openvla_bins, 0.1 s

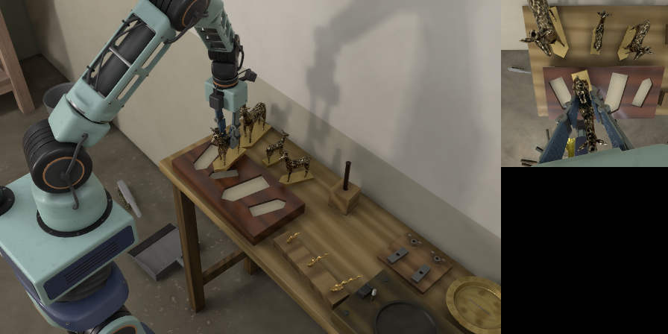R -61 -79 1450, 1 73 68, 82 39 -43, 28. Base. Camera 1081, 0 -73 -69

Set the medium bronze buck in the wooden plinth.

118 122 134 126 123 123 0 128 128 128
